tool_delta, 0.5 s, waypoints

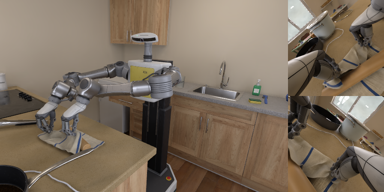R -493 451 824, 0 100 0, -49 0 -87, 0, tips 17 41 135, 26 53 135, 6 53 136, -11 51 131. L -328 414 754, 8 99 7, 71 -11 69, 0, tips 19 -52 133, 26 -64 136, 6 -64 134, -11 -59 132. Base. Camera 1400, 1 28 96, 100 -4 0

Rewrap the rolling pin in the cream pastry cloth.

R499505495500500502500t504531486i494483492m500491495r500500500 L496491496500500499500t503475487i496519492m500504498r500500500 B500500500
